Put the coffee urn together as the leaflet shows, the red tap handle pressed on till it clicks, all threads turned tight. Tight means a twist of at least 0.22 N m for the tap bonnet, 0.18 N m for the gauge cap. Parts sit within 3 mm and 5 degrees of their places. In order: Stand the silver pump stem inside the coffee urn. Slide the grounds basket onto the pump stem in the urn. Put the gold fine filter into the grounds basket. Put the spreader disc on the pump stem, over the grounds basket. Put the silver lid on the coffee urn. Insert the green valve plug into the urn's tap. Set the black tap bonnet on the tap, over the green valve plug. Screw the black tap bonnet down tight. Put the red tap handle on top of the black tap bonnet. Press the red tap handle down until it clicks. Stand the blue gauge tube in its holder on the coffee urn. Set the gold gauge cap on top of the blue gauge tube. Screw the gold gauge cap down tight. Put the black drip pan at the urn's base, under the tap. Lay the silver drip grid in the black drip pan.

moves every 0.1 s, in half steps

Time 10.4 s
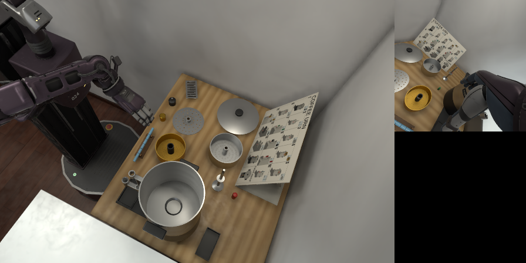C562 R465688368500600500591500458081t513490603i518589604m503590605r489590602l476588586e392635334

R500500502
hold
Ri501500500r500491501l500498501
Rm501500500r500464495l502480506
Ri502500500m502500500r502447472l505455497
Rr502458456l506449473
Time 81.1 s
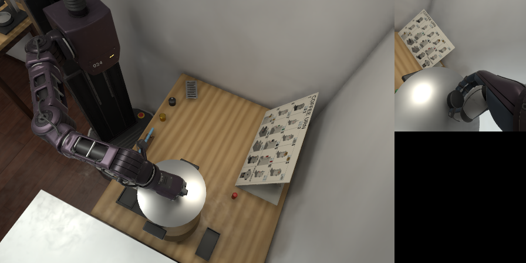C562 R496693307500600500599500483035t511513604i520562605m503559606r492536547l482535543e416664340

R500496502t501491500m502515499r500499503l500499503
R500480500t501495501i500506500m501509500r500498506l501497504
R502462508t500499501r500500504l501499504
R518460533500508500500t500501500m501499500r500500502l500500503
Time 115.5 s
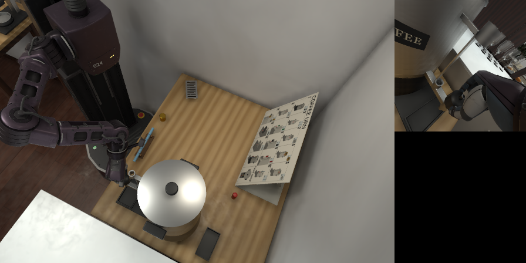C562 R451737327500600500492500400019t512517605i512559605m505538553r491536547l482535543e397658337

hold
hold
R498500502t501513497i503486497
R498500502500496500500t500504499i501496499e500492502
R498500502500476500500t500499500i500501500e484488501
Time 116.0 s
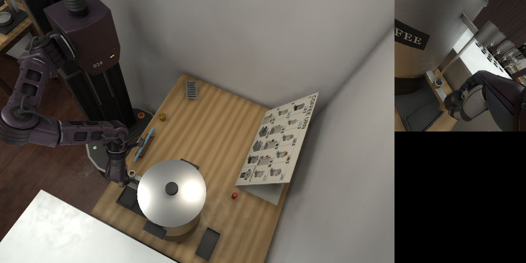C562 R451737327500600500493500400020t513515604i513559605m505538553r491536547l482535543e397656337

R500500502500448500500t500497500i499504500
R500500502502418500500t499496500i499505500e419518493
R502500504502396500500t499497500i500506500m500499504r500499504l500499503e385548493
R502500506500384500500t499499500i500504500m500500505r500499503e374566500
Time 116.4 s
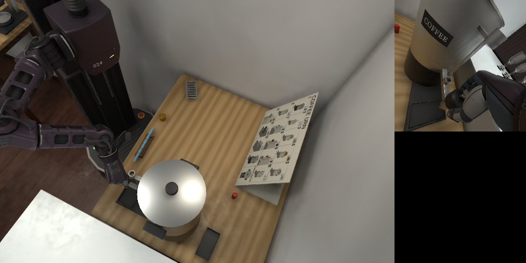C562 R451737327499600501549502413027t513512605i512565605m505537555r491535549l481534545e383659336

R502498504498386498500m500500505r500499505l501498503e390560509
R502496502498396498500t500501500m500500505r500499504l501499503
R502496502500406498500m500499504r500499504l501499503
R504496502500414498500l500500503
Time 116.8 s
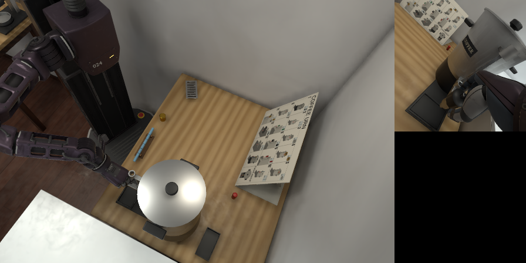C562 R450737328498600500594502465026t512512605i512566605m505536561r491534554l482533549e369665337

R504496502500426498500m500500502e496490502
R504498500500432498500e498520498
R500500502500436500500e496546496
R500500504500426500500e502562494
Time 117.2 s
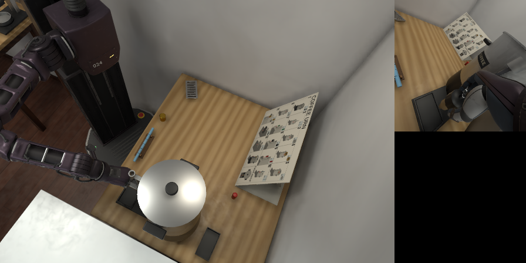C562 R451737327499600500599501511026t513512605i512566605m505537562r491534555l482533550e369668337

R498498506500410500500
R500498506502406498500
R502498506502420498500
R502500504500442498500
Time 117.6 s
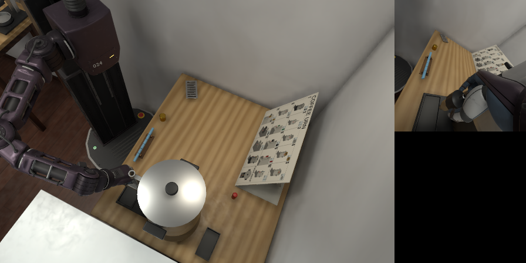C562 R451737328500600500577500564026t513512605i512566605m505537562r491534555l482533550e375676335

R500498504498468500500
hold
hold
R500500502500500500500
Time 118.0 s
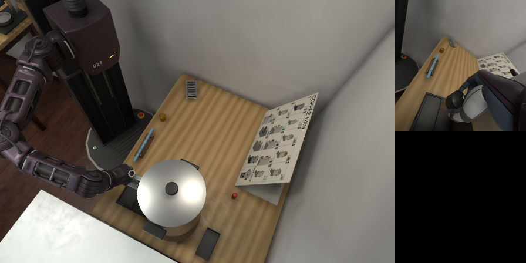C562 R451737328500600500571500571026t513512605i512566605m505537562r491534555l482533550e378677335

R500500502
hold
hold
Rt500505500i500495500
hold
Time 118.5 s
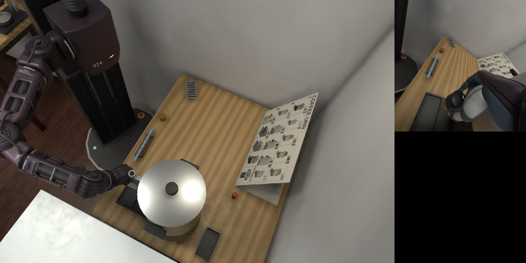C562 R451737328500600500571500571025t513513605i512565605m505537562r491534555l482533550e378677335

Rt500505500i500495500
R500498502500504500500t500499500i500496500
R500498502500524500500t500499500i500496500
R500500502500550500500t500504499
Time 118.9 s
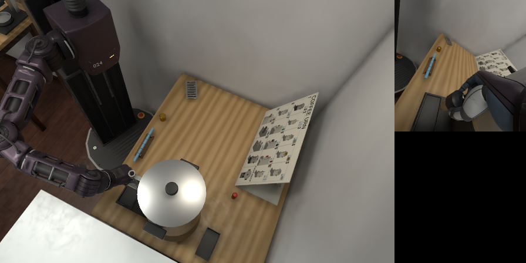C562 R451737328499600500578500563021t512515605i512561605m505537562r491534555l482533550e377677335

R500500500498574500500t501512498i502490498m500500498r500500499l501500498
R498500500498590500500t501517496i502485496m500500497r500500497e448474509
R500498500500592500500t502517496i502483495
R500498502500586498500t502517496i502480495m500500497r500500498l501500498
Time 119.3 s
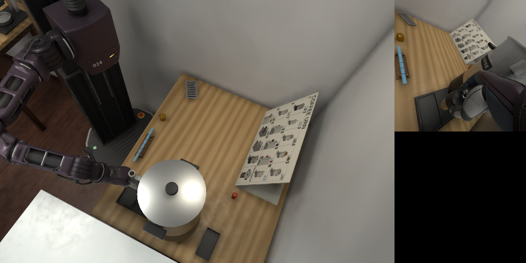C562 R451737328499600500600501509018t512518604i513561605m505537560r491534553l482533548e368673337

R500498502500580500500t502517496i502480494r500500498
R500498502500580500500t501514497i501484496m500500497r500500498l500500498
R500500500500586500500t502513497i502485496r500500498l500500498
R500498500498592500500t502516496i503482495m500500497r500500498
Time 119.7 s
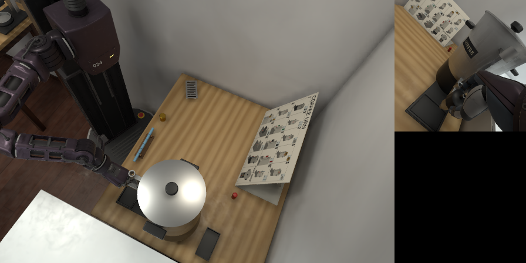C562 R451737328499600500592501462018t513518604i513561605m505537557r491533551l482533546e366672338

R500498500498602500500t501514497i502484496r500501498l500501498
R500498500498608498500t501515496i501482495m500500498r500501498
R500498500498608498500t501514497i501484496m500501498e575496483
R500498500500602500500t501507499i501491498r500501499l500501499
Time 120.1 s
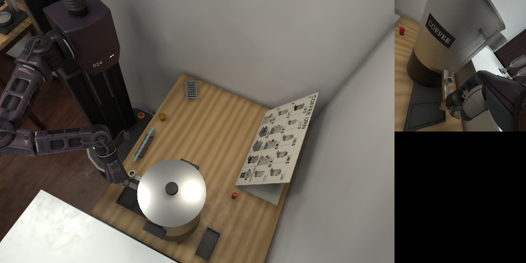C562 R451737328500600500545500411018t513518604i513560605m505537554r492534548l482534544e376674335

R498498500500588500500i501492498r500501499
R498498500500572500500l500501499e599408506
R496496500498548502500r500501499e577418511
R498496500498526502500i500493499
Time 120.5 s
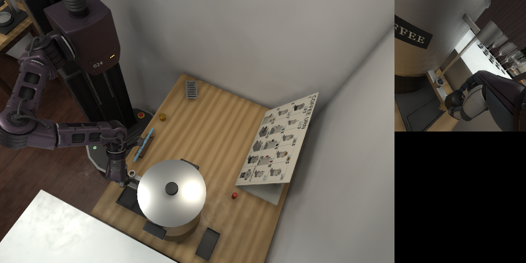C562 R451737327500600500494500400020t513516605i513560605m505538553r492535547l481535543e394661336

Re518484505
R498498502500504500500t500510498
Rt501513498i501491498e508486503
R500498502500500500500t500515497i501489497
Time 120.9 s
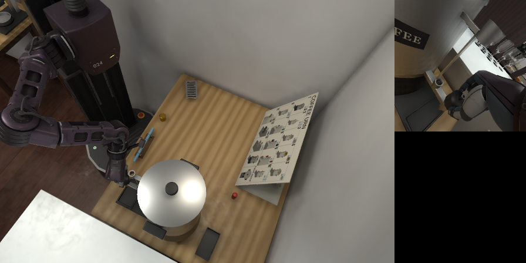C562 R451737327500600500491500400020t514516605i513559605m505538553r492536547l481535543e397658337

Rt500517497i501487497
Rt501519495i502486496
Rt501521495i502484496
Rt501514497i501489497
R500498502t500503500i500497500
R500500502500492500500t500498500i500502500e498490502
R500500502500470500500t500496500i500504500e482488501
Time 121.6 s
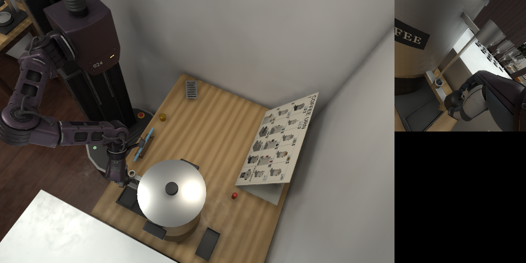C562 R451737327500600500491500400021t513515605i513559605m505538553r492536547l481535543e397657337

R500500504500442500500t500496500i500505500
R500500504502414500500e409526492
R502500506502396500500t500499500i500503500m500499504r500498502l500500502e381554493
R500498504500388498500t499501500m500500505r500498505l501498504e376564502
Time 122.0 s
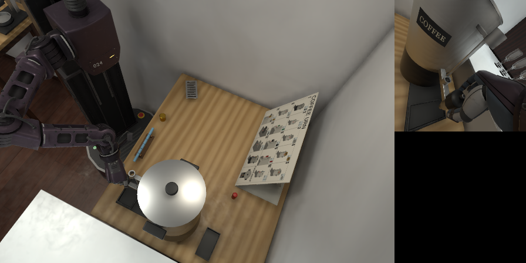C562 R451737327499600501544501410028t513511605i513565605m505537554r492535547l481535543e382660336

R500498502500388498500m500500505r500499505l500499503e396554510
R500498502500400498500m500500505r500500503l501499504
R502500504500408498500m500499504r500500502l500499503
R504496504500418498500r500500502
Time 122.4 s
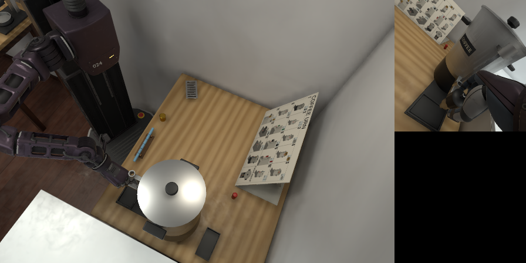C562 R451738328499600500592501461027t513512605i513566605m505537561r492534552l482533548e368666337

R502498502500426498500m500500502e504494500
R502498500498434500500r500500502l501500501e500520498
R500500502500436500500e498546496
R500500504500422500500e506562494
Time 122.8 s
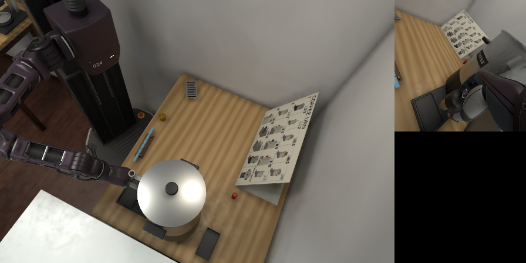C562 R451737327499600500600501507027t513512605i513566605m505537562r492534555l482533550e369668337

R500500506500406500500
R500498506500408498500
R502498506502424498500
R500498506500448500500
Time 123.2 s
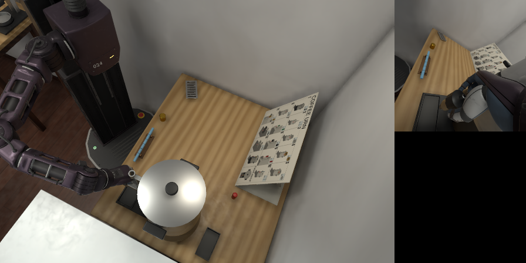C562 R451737328500600500579500562027t513512605i513566605m505537562r492534555l483533550e375676335

R500498504500472500500
R498500502498490500500
hold
hold
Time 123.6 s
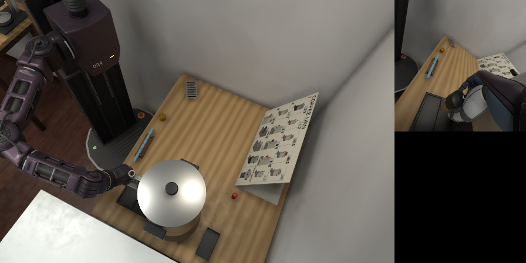C562 R451737328500600500570500571027t513512605i513566605m505537562r492534555l483533550e378677335

Rt500505500i499495500
hold
Rt500506500i500495500
R500498502500504500500t500505500i500495500
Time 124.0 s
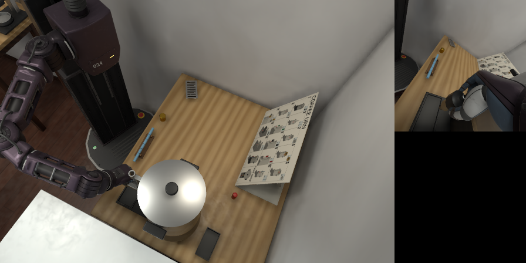C562 R451737328500600500570500571021t513516605i512562605m505537562r492534555l483533550e378677335

R500498502500524500500t500505499i501496499
R500500502500550500500t501511498i502489498m500500498r500500498l500500499
R500500502500576500500t502514497i502486497m500500497l500500498
R500500502500590500500t502515496i501485496r500500497e448474509
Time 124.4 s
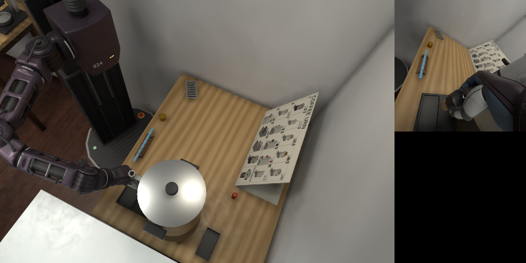C562 R451737328499600500589501546018t512518605i514560605m505537561r492534554l482533549e372676336

R500498500498592500500t503516496i501483496m500500497l501500498
R500498502500586500500t503518495i502482495r500500498l501500498
R500498502500578500500m500500497r500500498
R500498502500580500500i502481494r500500498l500500498
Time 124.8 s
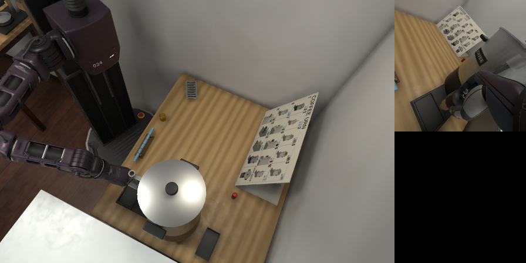C562 R451737328499600500599501489017t512519604i513561605m505537557r492534551l483533546e366671337

R500498502500586500500m500500497r500500498l500500498
R500498500498592498500
R500498498498602500500t503517496i502482495m500500498r500501498l500501498
R500498498498610500500
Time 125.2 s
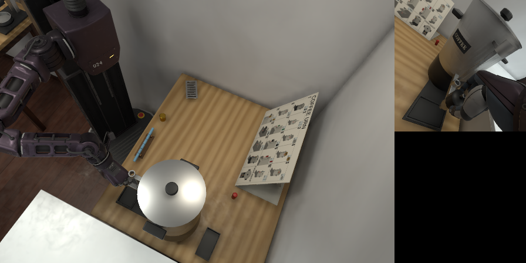C562 R451737328499600500574501433018t513518604i512560605m505537555r492534549l482533544e369674337

R500498500500608500500t501512497i502487497m500501498e575496483
R500498502500600500500t500507499i501492499r499501499l500501499
R500498502498588500500
R498498502498576500500e603404506
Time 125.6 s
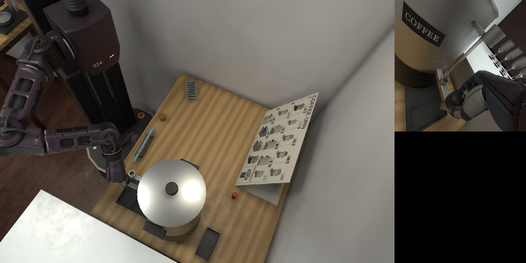C562 R451738328500600501514501401019t513517605i512561605m505538553r491535547l482535543e386670334

R496496500498552500500t501509498i501490498r500501500e575420511
Rt501509498i501493498
hold
hold
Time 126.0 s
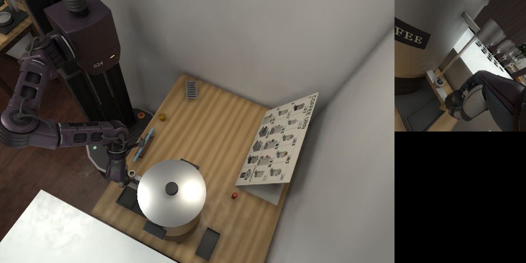C562 R451737327500600500491500400020t513516604i513559605m505538553r492536547l482535543e395660336

Rt501511498i501492499
Rt500508499i500495499
Rt500502500i500499500e504494502
R500498502500494500500t500498500i500501500
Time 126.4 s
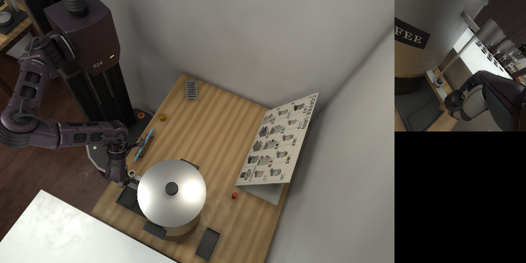C562 R451737327500600500492500400021t514515605i513560605m505538553r492536547l482535543e396659336

R500498502500472500500t500496500i500503500
R500500502500444500500i500504500e456492499
R500500504500414500500e420508497
R502498504500394500500m500499503r500500501l500499501e390540499
